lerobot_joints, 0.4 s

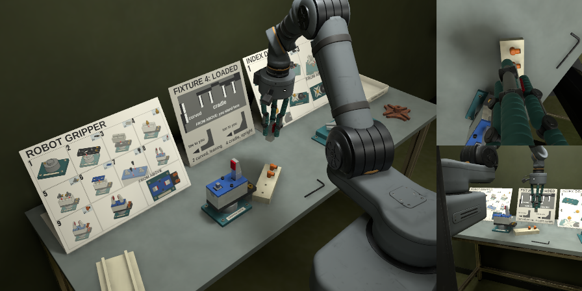R joints 12 13 40 91 -14 55 -19, 593 -205 173, 3 0 -100, -35 -94 -1, 24. Torso joints 871. Base. Camera -95 592 884, 61 -52 -59, -65 -76 -1
{"j1.pos": 11.7, "j2.pos": 13.3, "j3.pos": 40.1, "j4.pos": 91.2, "j5.pos": -13.9, "j6.pos": 55.4, "j7.pos": -19.5, "grip.pos": 19, "t1.pos": 870.6, "forward.pos": 0.0, "left.pos": 0.0, "turn_left.pos": 0.0}

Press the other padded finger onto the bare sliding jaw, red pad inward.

{"j1.pos": 8.8, "j2.pos": 5.1, "j3.pos": 30.4, "j4.pos": 101.5, "j5.pos": -13.8, "j6.pos": 55.9, "j7.pos": -44.3, "grip.pos": 0, "t1.pos": 870.6, "forward.pos": 0.0, "left.pos": 0.0, "turn_left.pos": 0.0}
